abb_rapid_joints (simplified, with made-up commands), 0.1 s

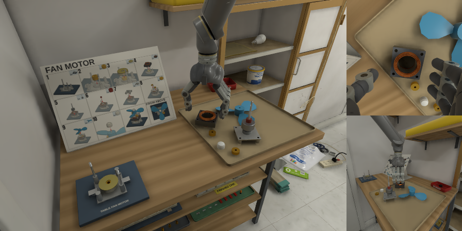R joints -24 65 -23 79 19 50 105, 689 99 79, 0 0 -100, -63 -77 0, 103, tips 0 -64 176, 30 62 178, 0 62 178, -30 62 178. Torso joints 903. Base. Camera 117 463 488, 78 -32 -55, -41 -91 -5
MoveAbsJ [-23.8,64.6,-23.1,79.3,18.7,49.6,105.3], v10, fine, tool0;
g_MoveTo 102.6;
Set_thumb [0.0,-64.0,176.2];
Set_index [30.3,61.6,178.1];
Set_middle [0.0,61.9,177.9];
Set_ring [-30.3,61.8,177.9];
Set_torso [903.3];
Set_base [0.0,0.0,0.0];

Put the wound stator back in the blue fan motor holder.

MoveAbsJ [-23.2,65.8,-23.8,78.5,20.0,49.7,107.7], v150, fine, tool0;
g_MoveTo 102.7;
Set_thumb [0.0,-64.2,176.1];
Set_index [30.3,62.0,178.1];
Set_middle [0.0,62.2,177.9];
Set_ring [-30.3,62.2,177.9];
Set_base [-0.1,0.0,0.0];
